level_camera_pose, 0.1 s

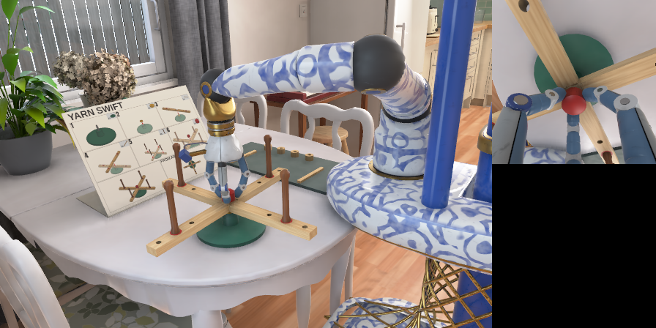R -68 404 832, 1 100 0, 7 0 100, 26, tips 0 -21 146, 18 11 146, -19 9 147. Base. Camera 499, -2 37 93, 100 6 0
R483601458501600500507500600026t500500500i500500500m500500500 B500500500

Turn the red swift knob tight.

R483601458501600499551500586011t500510496i487493494m516492492
